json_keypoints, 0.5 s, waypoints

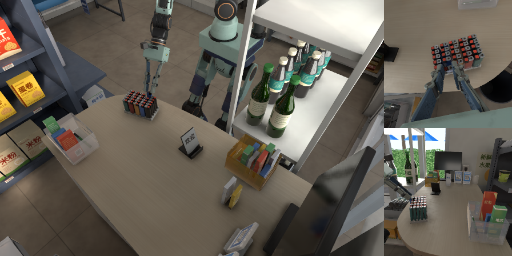R 516 -45 107, 61 22 -77, 31 -95 -2, 20. Base. Camera 1054 640 866, -49 -40 -77, -64 77 0
{"arm": {"points": [443.4, -71.1, 198.4, 509.7, -25.6, 107.1, 522.4, -64.0, 106.1]}, "base": [0.0, 0.0, 0.000]}

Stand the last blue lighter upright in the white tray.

{"arm": {"points": [464.9, -62.6, 201.5, 521.8, -26.1, 101.2, 531.1, -55.4, 100.6]}, "base": [0.1, 0.0, 0.000]}
